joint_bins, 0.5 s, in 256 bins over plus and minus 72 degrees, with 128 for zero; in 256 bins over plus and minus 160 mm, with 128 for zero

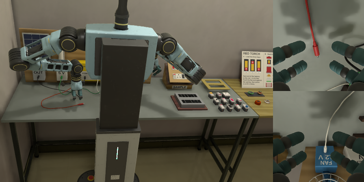R joints 0 51 -14 138 45 -103 -45, 352 -250 177, 17 -1 -99, 0 100 -1, 39, tips 19 -28 112, 19 28 112, -19 28 112, -19 -28 112. L joints 12 66 -62 134 36 -76 -104, 255 215 49, 5 0 -100, 99 15 5, 36, tips 19 26 111, 19 -26 111, -19 -26 111, -19 26 111. Torso joints 778. Base. Camera -1074 146 874, 85 -19 -49, -16 -98 10

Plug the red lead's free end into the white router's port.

128 128 128 128 128 128 128 90 128 128 128 128 128 128 128 128 128 128 128 128 125 117 126 114 123 126 141 49 128 121 126 128 134 127 128 134 127 128 121 127 128 128 128 128
